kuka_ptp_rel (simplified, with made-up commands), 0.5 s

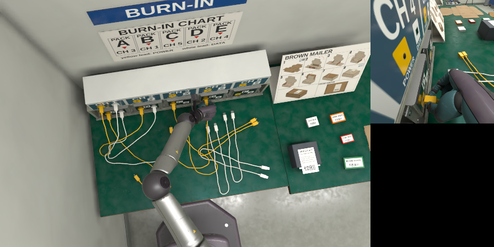R joints -22 78 -44 69 1 24 132, 733 -140 67, 60 -3 -80, -22 -97 -13, 1, tips 11 36 123, 15 60 125, 6 45 62, -10 43 56, -22 41 51. Torso joints 698. Base. Camera 363 34 1581, 18 -4 -98, -17 -99 0

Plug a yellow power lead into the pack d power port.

PTP_REL {A1 0.00, A2 0.37, A3 -0.22, A4 -0.04, A5 -0.51, A6 -0.94, A7 -0.65}
GRIP(0.5)
SET_base({forward 0.3, left 0.0, turn_left 0.02})
